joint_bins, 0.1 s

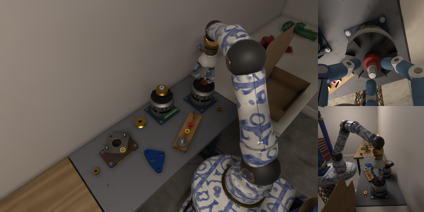R joints 16 29 -29 87 14 67 98, 459 -295 170, 0 -1 -100, -82 -57 1, 38, tips 0 -27 146, 23 14 146, -23 14 146. Torso joints 497. Base. Camera 106 391 836, 45 -46 -77, -73 -69 -2

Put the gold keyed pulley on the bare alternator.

124 121 131 128 123 134 118 75 128 127 128 130 129 128 126 129 128 128 128 128 128
